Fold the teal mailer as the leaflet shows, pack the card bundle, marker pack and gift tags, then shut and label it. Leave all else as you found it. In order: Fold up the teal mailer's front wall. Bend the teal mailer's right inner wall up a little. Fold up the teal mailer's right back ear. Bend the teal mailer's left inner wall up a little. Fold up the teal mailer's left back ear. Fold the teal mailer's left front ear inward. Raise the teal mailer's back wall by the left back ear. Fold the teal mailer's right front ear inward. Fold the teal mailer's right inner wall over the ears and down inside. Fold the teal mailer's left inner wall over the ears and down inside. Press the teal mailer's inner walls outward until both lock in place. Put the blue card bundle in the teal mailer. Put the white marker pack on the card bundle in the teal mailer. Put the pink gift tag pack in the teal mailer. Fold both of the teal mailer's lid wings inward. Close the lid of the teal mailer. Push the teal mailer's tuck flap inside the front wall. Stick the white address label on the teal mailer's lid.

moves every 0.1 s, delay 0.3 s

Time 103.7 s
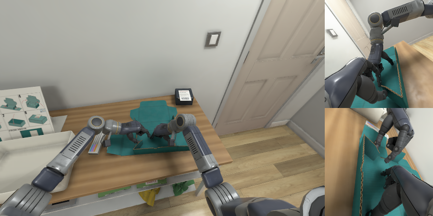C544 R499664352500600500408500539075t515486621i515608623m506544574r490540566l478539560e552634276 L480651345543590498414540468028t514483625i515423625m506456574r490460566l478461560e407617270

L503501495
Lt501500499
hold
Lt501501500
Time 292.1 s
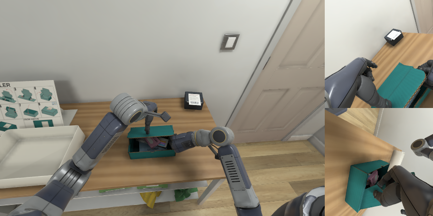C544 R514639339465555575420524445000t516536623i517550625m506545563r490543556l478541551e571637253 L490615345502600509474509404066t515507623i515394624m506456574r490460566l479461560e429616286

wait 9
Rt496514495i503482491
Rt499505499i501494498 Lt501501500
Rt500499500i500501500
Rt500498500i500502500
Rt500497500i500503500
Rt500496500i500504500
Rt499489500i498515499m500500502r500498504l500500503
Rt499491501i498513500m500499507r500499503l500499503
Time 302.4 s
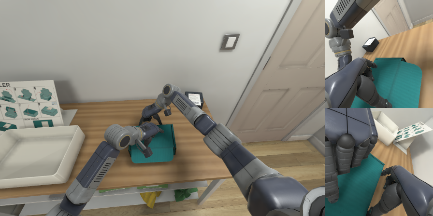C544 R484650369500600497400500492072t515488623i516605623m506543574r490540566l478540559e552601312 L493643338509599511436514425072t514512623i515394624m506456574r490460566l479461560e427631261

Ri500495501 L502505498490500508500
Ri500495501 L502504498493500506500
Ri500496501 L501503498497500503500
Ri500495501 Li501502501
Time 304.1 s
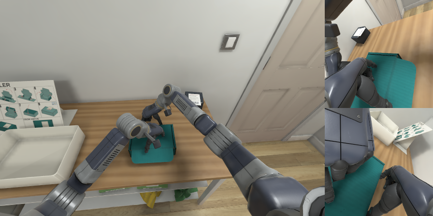C544 R485650369500600497400500492067t515487623i515594626m506543574r490540566l478540559e552601312 L493645337496600495436493424072t516512623i515393623m506456574r490460566l479461560e426625273

Li502508502
Ri501501500 Li502510503
Li501511503
Ri501499501 Li501513504
Li501514504
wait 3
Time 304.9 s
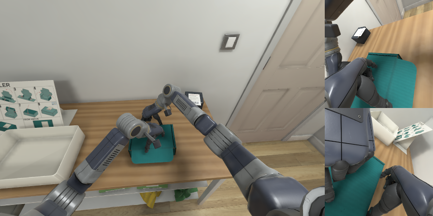C544 R485650369500600497400500492067t515487623i516596626m506543574r490540566l478540559e552601312 L493644337496600496436494424071t516512623i515396624m506456574r490460566l479461560e426625273

hold
Ri500500499
Ri500501500
hold
Ri500501500
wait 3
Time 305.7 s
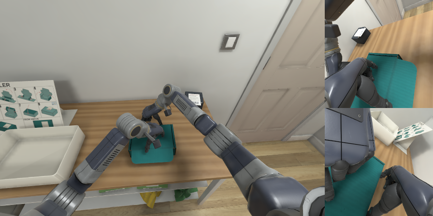C544 R485650369500600497400500492068t515487623i515598626m506543574r490540566l478540559e552601312 L493644337496600496436494424070t516512623i516397625m506456574r490460566l479461560e426625273

Ri500501500
Li502512503
hold
hold
Ri500501499
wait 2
Ri500503500
Ri500506499
Ri500506499 Li501511502
Ri500504499
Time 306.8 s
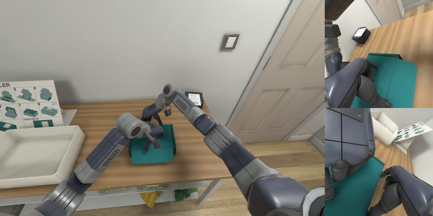C544 R485650369500600497400500492069t515487623i515600625m506543574r490540566l478540559e552601312 L493644337496600496436494424070t516512623i516397625m506456574r490460566l479461560e426625273

hold
Ri500501500
Li501511503
hold
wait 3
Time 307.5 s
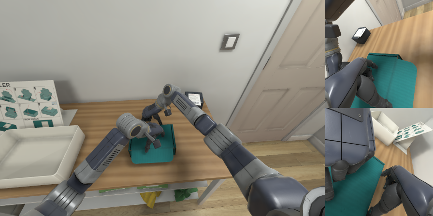C544 R485650369500600497400500492071t515488623i515604624m506543574r490540566l478540559e552601312 L493644337496600496436494424070t516512623i515398625m506456574r490460566l479461560e426625273

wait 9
Li500511502
hold
hold
L499505497
hold
hold
Li502510502
hold
L497502495502498498500
L496498493507495494500
L496496492510493492500
L497495492511492492500i500494499
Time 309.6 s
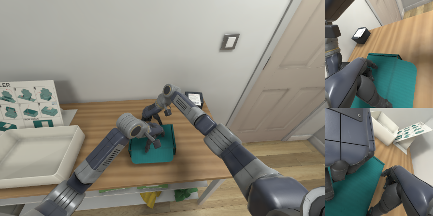C544 R485650369500600497400500492071t515488623i515604624m506543574r490540566l478540559e552601312 L493644337498600497437497423068t516512623i516401625m506456574r490460566l479461560e426626270

L497497492511491493500i499488498
L497499492511490493500i499488497
L497499491512490493500
L497499490512491494500
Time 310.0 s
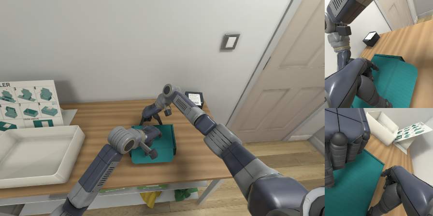C544 R485650369500600497400500492071t515488623i515604624m506543574r490540566l478540559e552601312 L492643334510598516449519416070t515512623i516398625m506456574r490460566l479461560e431635253

L497501492512491495500
L497506495512490495500
L497510495512491495500t500501500
L497512494512492496500
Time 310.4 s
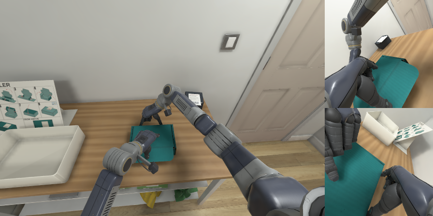C544 R485650369500600497400500492071t515488623i515604624m506543574r490540566l478540559e552601312 L490643332515592536464539415069t515512623i516399625m506456574r490460566l479461560e452639227

Ri500502499 L497515495510494497500
L498518497508497497500
L498519500506499498500
L499518502504500499500
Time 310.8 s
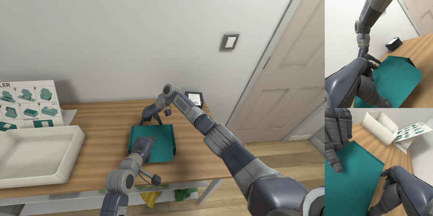C544 R485650369500600497400500492071t515488623i515604624m506543574r490540566l478540559e552601312 L489647331515585551475553419070t515512623i516399625m506456574r490460566l479461560e467632209

Ri501504498 L499511503503500499500t499498500
Ri501505498 L500503501
Ri502506498 L501498503499501500500t499496500i500495498
L501492506497501501500t498496501i499494498
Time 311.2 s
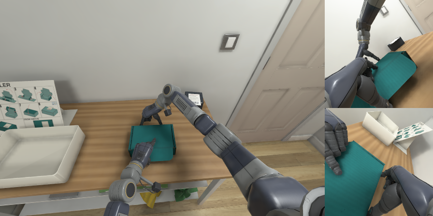C544 R485650369500600497400500492070t515487623i514603625m506543574r490540566l478540559e552601312 L488653331517581556477559422072t516515622i516398625m506456574r490460566l479461560e464632206

Rt501500500i502506498 L501487509496501501500t498494502
L500485509496501501500i500496499
Rt504499500i503505498 L500484508497502501500t497491502i501500500
Rt506499500 L500484508496504501500t496491502i500501501m499500502
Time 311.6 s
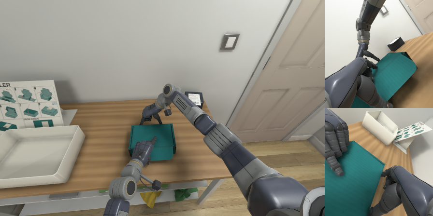C544 R485650370500600497400500493071t512488623i514605624m506543574r490540566l478540559e552601312 L489651333516583553476555420075t517516621i515394624m507457573r490460566l479461560e465633209

Rt508498500i505505499 L500484508496506502500t495492501m499500503
Rt510498500i506505499 L500486508496507502500t493493501
Rt511498500i507505499 L501488509495509502500t491493501m500500504
Rt512498500 L502490510494512503500t489493501
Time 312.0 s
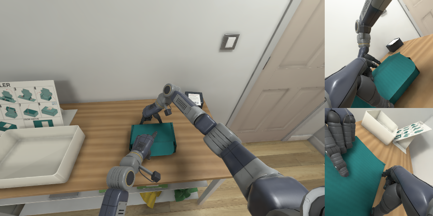C544 R485650370500600498400500493071t509489622i512605623m506543574r490540566l478540559e552601313 L490643336517587547470550419073t521514622i515395624m506457572r490460566l479461560e461636217

Rt513498500i508505499 L502494512494514503500t487492501
Rt514498499 L502500513494516504500t486492501m500499506
Rt515498499i509505499 L502504515493517505500t484491501
Rt514499500 L502508518493517506500m500500508
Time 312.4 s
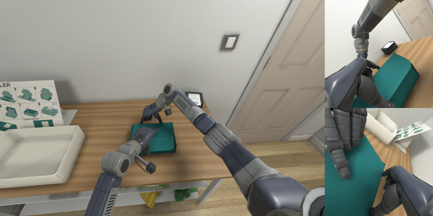C544 R485650371500600498400500493070t509489623i512606623m506543574r490540566l478540559e552600313 L491638339522590537455543422074t523515621i515396624m506458569r490460566l479461560e445639234

Rt518500500i510504499 L501509515492512507500t482491501m500499509
Rt509502500 L502504502492507506500t488494500m500498504
Rt505502500i504501499 L502503495492503507500t493495500m500499499
Rt502502500i503501500 L503503494492501508500t495496500
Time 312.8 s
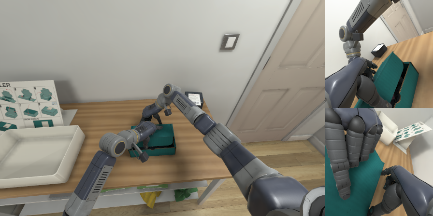C544 R485650369500600497400500492072t520489623i520608623m506543574r490540566l478540559e552601312 L492640343521594525439533428069t511511622i515396624m506458576r490460566l479461560e429634252

Ri501500500 L503504495492500508500t497497500m500500499
Rt496502500i499500500 L502506495491501507500m500500499
Rt497501500i498499500 L502508495490501508500t498498500i501500500
Rt495501500i498499500 L503509496489501510500t500498500i503502501
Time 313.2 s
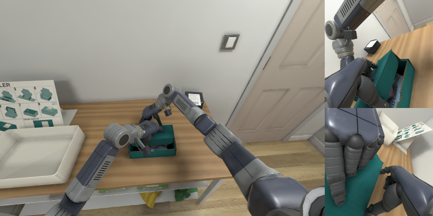C544 R485650369500600497400500492070t521490622i522608623m506543574r490540566l478540559e552601312 L493641341511598514435518426069t509509622i514393623m506456575r490460566l479461560e426631261

Rt497498501i498500500 L503511497488501511500t500498500e497482532
Rt498497501i498500500 L502512498487501512500t500498500i505504502e499482531
Rt499497500i498500500 L501509499490501509500i506504502e502487523
Ri498500500e501496502 Li505504502
